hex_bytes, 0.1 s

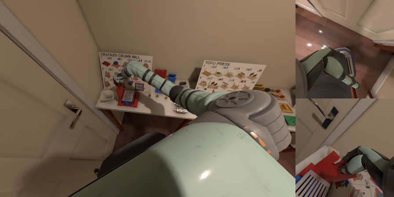R -201 533 453, -15 99 2, -98 -15 14, 6, tips 13 30 104, 18 47 105, 3 49 105. L -260 945 -20, 34 51 79, 25 -86 44, 81, tips 13 10 103, 18 -89 104, 3 -90 105. Base. Head -29 57. Camera 1563, 0 84 54, 100 0 0

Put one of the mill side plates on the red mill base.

80A7FD8A58078057E7FFF800800800800800800800800800800800800800800800000800800800800800800800800800800800800800800
